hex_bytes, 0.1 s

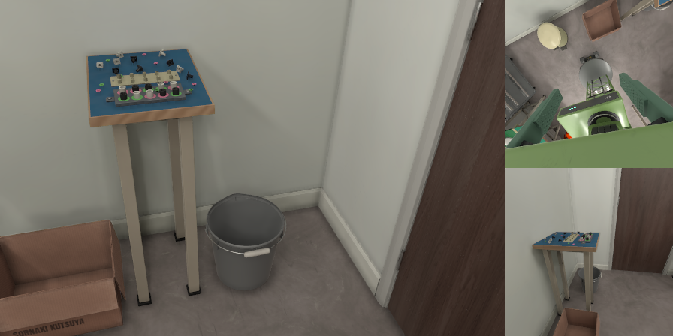R -789 114 831, 0 100 0, 99 0 15, 104. Camera 1401, 2 58 81, 100 -4 0

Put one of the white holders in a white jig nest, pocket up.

80086080080080083E000
